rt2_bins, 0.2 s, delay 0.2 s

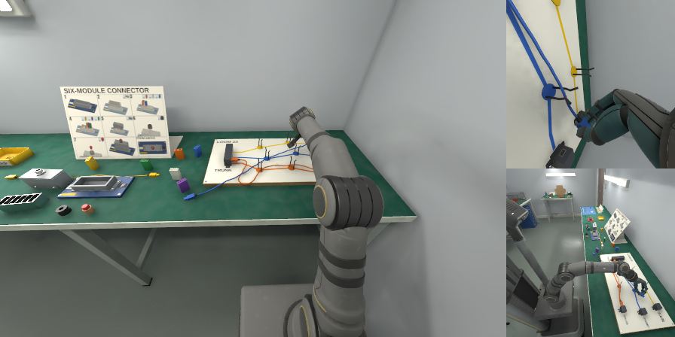R 631 -106 88, 9 -63 -77, 99 13 1, 11, tips 13 24 105, 17 48 106, 4 47 105. Base. Camera 24 156 475, 75 -2 -66, -3 -100 0

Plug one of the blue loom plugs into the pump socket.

0 127 128 128 130 129 127 255 128 128 128 128 128 128 128 128 128 128 128 128
